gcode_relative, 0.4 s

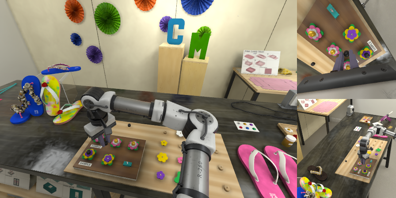R 562 341 90, 1 0 -100, -94 34 -1, 17. Base. Camera 254 30 554, 80 29 -53, 34 -94 0

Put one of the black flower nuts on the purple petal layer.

G91 G1 X-33.5 Y-24.7 Z-10.5 A0.0 B0.3 C13.8 S11.0
